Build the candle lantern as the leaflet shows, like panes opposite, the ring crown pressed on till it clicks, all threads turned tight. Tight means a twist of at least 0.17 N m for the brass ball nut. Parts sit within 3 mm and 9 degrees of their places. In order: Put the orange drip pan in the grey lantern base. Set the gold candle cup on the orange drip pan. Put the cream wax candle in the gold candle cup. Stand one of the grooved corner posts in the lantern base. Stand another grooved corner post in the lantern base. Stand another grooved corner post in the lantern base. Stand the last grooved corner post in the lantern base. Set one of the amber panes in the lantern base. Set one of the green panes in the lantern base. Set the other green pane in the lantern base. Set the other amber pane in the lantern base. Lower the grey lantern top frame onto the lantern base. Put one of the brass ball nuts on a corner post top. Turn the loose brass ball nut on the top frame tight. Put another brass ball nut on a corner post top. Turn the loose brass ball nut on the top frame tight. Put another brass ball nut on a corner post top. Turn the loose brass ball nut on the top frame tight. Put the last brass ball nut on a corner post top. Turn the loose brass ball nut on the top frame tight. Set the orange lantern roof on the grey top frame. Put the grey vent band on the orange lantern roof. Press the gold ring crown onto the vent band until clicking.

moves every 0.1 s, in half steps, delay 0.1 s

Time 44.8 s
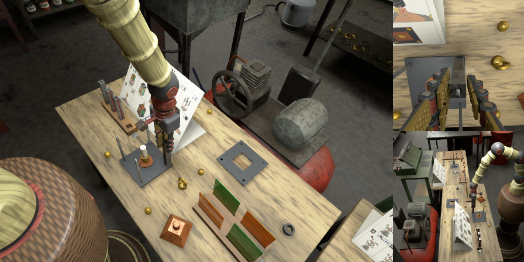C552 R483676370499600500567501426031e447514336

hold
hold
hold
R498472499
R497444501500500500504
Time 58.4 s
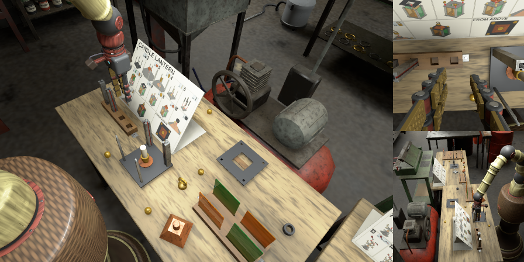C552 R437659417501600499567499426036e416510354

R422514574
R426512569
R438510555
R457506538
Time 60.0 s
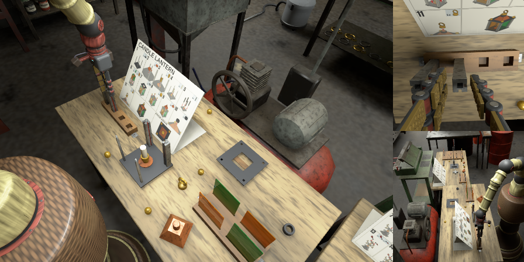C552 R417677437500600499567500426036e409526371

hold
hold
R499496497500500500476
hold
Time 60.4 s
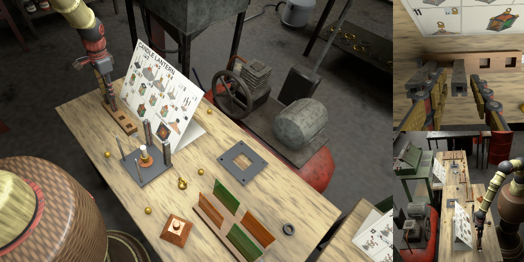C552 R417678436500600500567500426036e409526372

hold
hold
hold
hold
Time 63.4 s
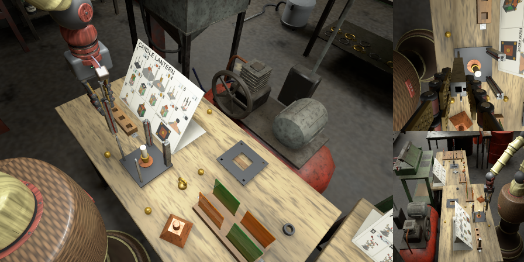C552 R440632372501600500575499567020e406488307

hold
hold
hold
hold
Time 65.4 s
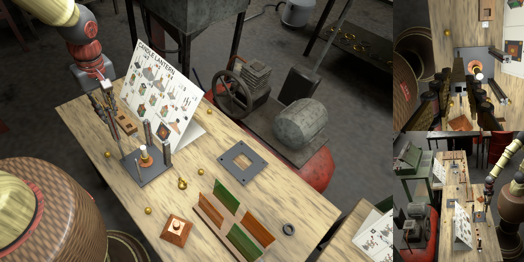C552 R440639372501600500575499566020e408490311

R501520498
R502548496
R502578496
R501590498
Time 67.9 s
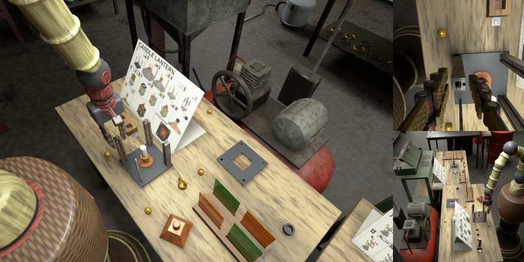C552 R440667373502600500575499566032e419503333

R482426542500518500500
R467458573500532500500
R459488596499546502500
R458502602501556503500
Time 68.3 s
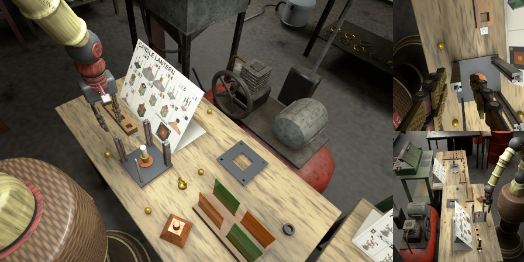C552 R434657385502600500586498550036e414500333

R457508600501562503500
R457506597502568501500
R455506596502572501500
R454508598502574501500
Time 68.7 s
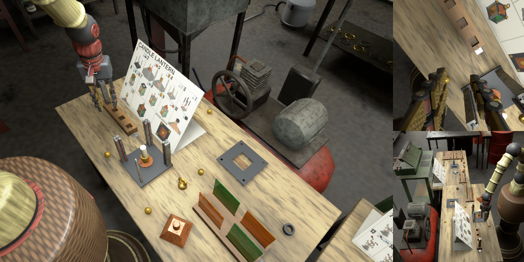C552 R426659406501600499600499507036e411505346

R455508601504574502500
R457508602504572502500
R456508599502568501500
R457506597502564501500
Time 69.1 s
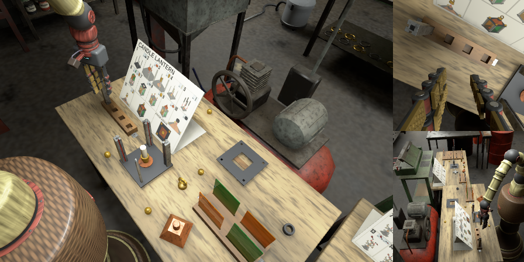C552 R416661427501600499591499458036e407513358

R458506595502558501500
R460506592504550502500
R466506572502534501500
R477502551502522501500
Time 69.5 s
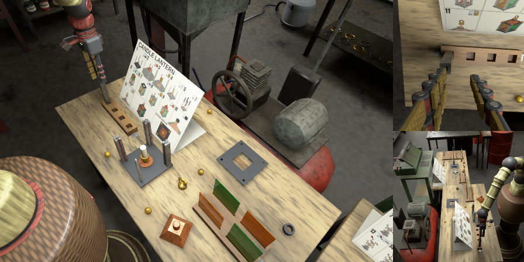C552 R408663445500600499571499429036e403521369

R489498524
hold
hold
hold
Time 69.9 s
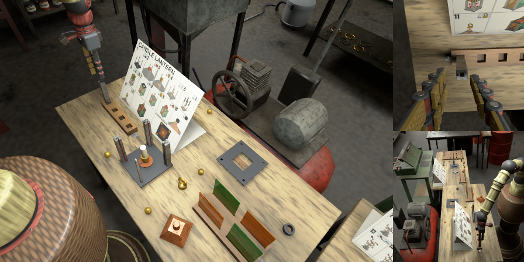C552 R407663449500600499568500426036e403522371

hold
R503518495
R505538491
R506556489
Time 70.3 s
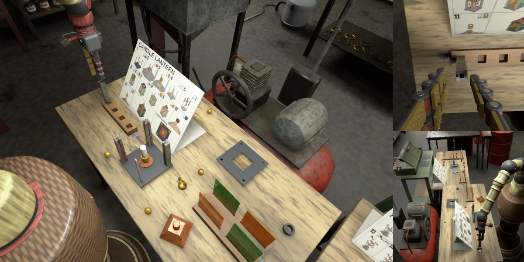C552 R407667448500600499568500426036e403525372

R503558495
R501552494
R500536496
R499514497
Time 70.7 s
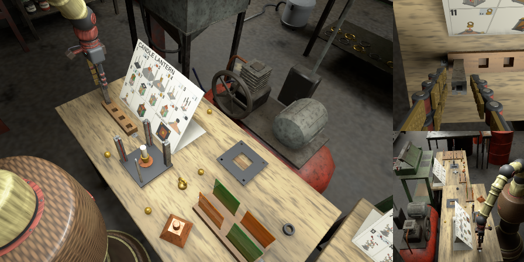C552 R408678448500600499568500426036e404531377

hold
hold
R502496496503500499476
hold
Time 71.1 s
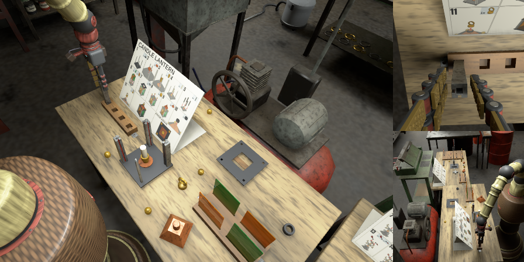C552 R408679448500600500568500426036e403531377

R501498498500500500500
hold
hold
hold
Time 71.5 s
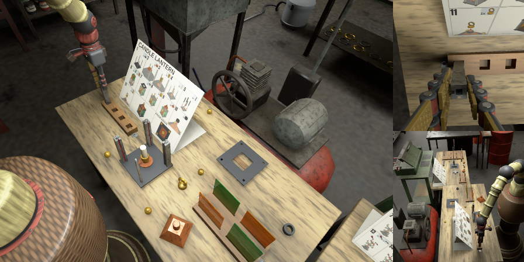C552 R408679448500600500568500426021e404531377

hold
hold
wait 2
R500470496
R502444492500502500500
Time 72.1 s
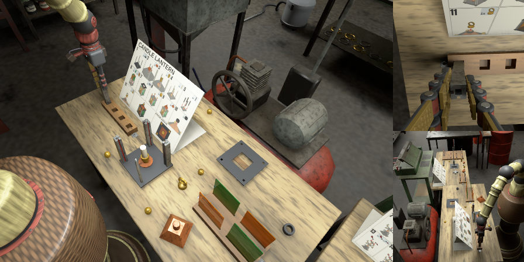C552 R408679448500600500568500426020e403531376

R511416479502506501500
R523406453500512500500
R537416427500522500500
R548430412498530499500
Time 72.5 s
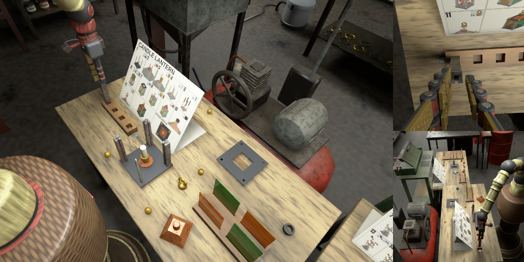C552 R410663442500600501563501423021e405517365

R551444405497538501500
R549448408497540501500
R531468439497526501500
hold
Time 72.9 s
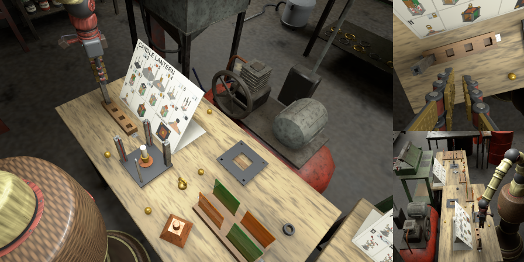C552 R420652424499600501542501409012e409506351

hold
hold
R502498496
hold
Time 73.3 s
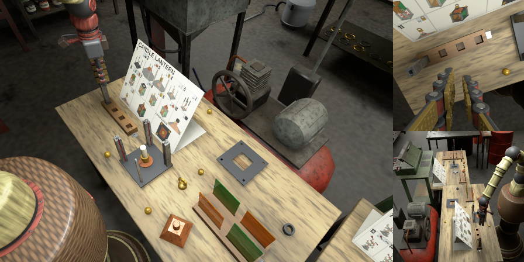C552 R420652424499600500541500409012e409507351

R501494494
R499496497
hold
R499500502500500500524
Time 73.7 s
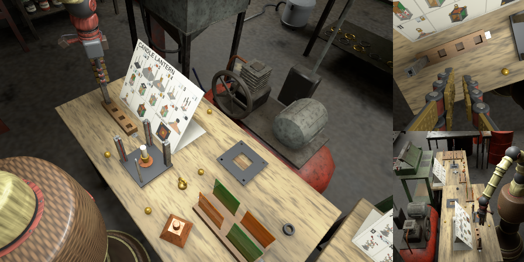C552 R421652423499600500541500409012e409507351

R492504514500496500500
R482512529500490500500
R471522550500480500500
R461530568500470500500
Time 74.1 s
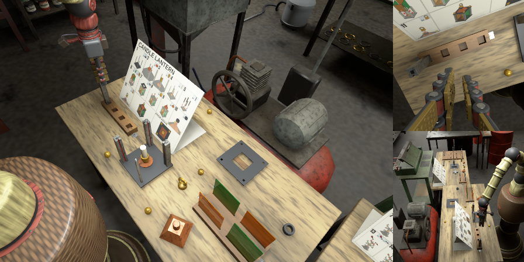C552 R418654428499600500545500411017e407510357

R457534575503466499500
R458532573503468499500
R468524560502476501500
R475516541502484501500
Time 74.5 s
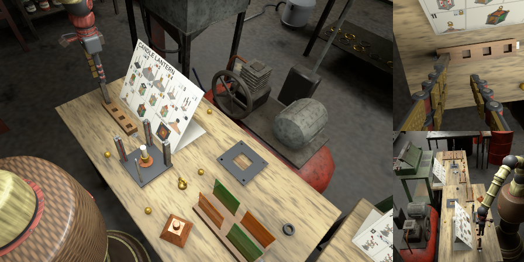C552 R410661444500600499564499423036e404520368

R488506518
hold
R501494498
hold
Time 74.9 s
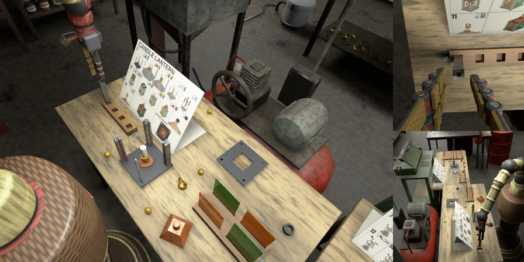C552 R407663448500600500567500426036e403522370

hold
hold
R497516496
R497536496
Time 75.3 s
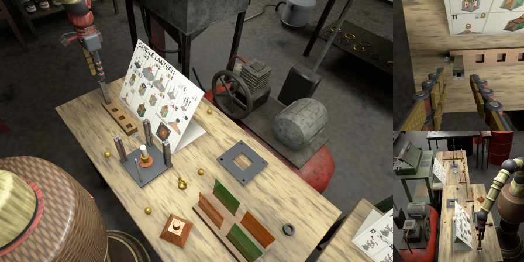C552 R408663448500600500567500426036e403522371

R498556495
R499560497
R499552497
R499534497
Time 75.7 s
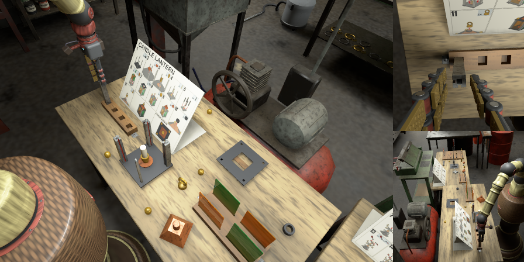C552 R407675448500600499567500426036e403530376

R500514496
hold
hold
R501496498500498500476
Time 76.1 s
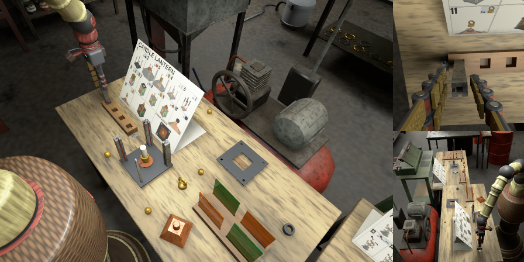C552 R407678448500600500567500426036e403531376

hold
hold
hold
hold
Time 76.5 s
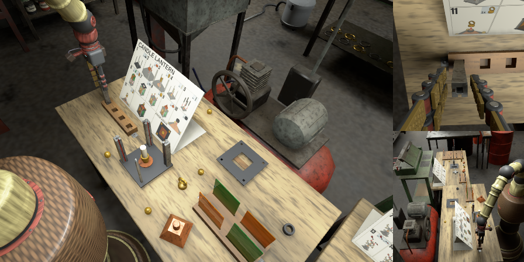C552 R407679448500600500568500426034e403531377

hold
hold
hold
hold
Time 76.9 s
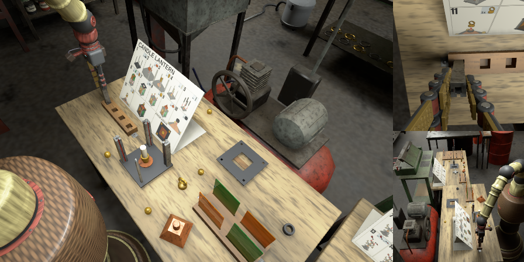C552 R407679448500600500568500426021e403531377

hold
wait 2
R499472497
R501446494502502501500
R511416479502506501500
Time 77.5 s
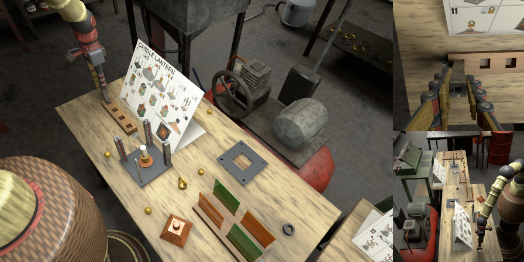C552 R407676448500600500568500426020e403528375

R526404452500512500500
R539410428500522500500
R548424412500530500500
R551438405498538499500
